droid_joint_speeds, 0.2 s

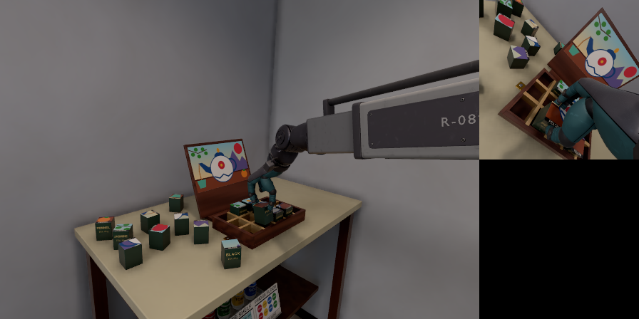R joints -3 78 110 8 -47 -26, 712 67 88, -4 -13 -99, 91 39 -9, 37, tips 15 17 122, 24 69 123, 7 69 123, -8 29 64, -17 31 56. Torso joints 690. Base. Camera 58 418 390, 90 -38 -22, -38 -93 4

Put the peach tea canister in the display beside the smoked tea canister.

[-0.01, -0.03, 0.003, -0.02, 0.05, 0.00, 0.76, 0.000, 0.000, 0.000, 0.000, 0.000, 0.000, 0.000, 0.000, 0.000, 0.000, 0.000, 0.000, 0.000, 0.000, 0.000, 0.000, 0.000, 0.000, 0.00]
